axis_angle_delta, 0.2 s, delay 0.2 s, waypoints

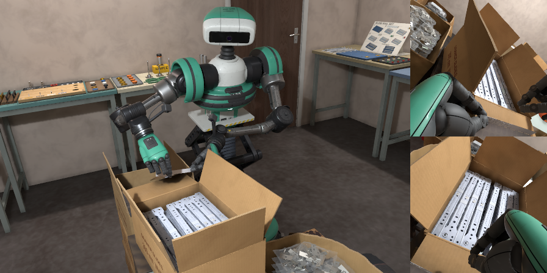R 488 -463 956, -2 24 -97, 100 -1 -2, 0, tips 15 40 124, 17 51 125, 6 45 64, -10 42 57, -22 41 52. L 447 -361 923, 15 -97 -21, -98 -18 11, 0, tips 15 -43 124, 17 -52 126, 7 -45 63, -10 -43 56, -22 -42 51. Base. Camera 1391 -743 1483, -83 38 -40, 44 90 -5

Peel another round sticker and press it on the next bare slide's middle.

right position: 5.1 -1.2 -0.2; rotation: -0.87 0.48 0.04 5.2; gripper: 0.0; thumb: 0.1 0.6 -0.2; index: 0.2 -0.8 -0.3; middle: 0.0 0.0 0.0; ring: 0.0 -0.1 0.1; little: 0.1 -0.1 0.1
left position: -0.1 -0.1 0.0; rotation: 0.13 0.00 0.99 0.1; thumb: 0.2 -2.4 -1.1; index: 0.5 2.6 -1.3; ring: 0.0 0.1 0.1; little: 0.1 0.1 0.2
base: 0.0 0.0 0.0
